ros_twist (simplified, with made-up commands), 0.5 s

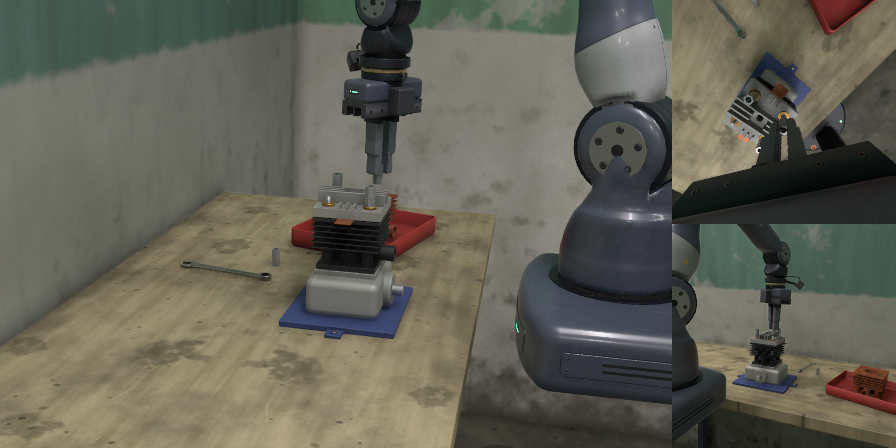R 380 -138 968, 1 0 -100, -58 -81 0, 11. Base. Camera 203 1101 1238, 18 -94 -27, -98 -20 3

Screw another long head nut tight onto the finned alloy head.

twist: {linear: {x: 0.000, y: 0.002, z: -0.022}, angular: {x: 0.00, y: 0.00, z: 0.00}}
gripper: {position: 0.000}
cmd_vel: {linear: {x: 0.000, y: 0.000}, angular: {z: 0.000}}
